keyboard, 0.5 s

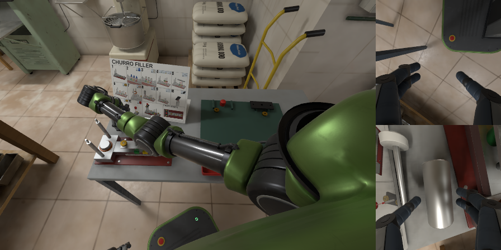R -323 665 485, 23 96 -17, -20 -13 -97, 69, tips 0 -43 145, 12 42 146, -12 42 146. L -240 840 -80, -11 96 25, 38 27 -88, 70, tips 0 44 145, 12 -43 147, -12 -43 147. Base. Head -28 54. Camera 1532, 0 81 58, 100 0 0

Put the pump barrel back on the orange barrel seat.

R> d1 f6 s1 x1
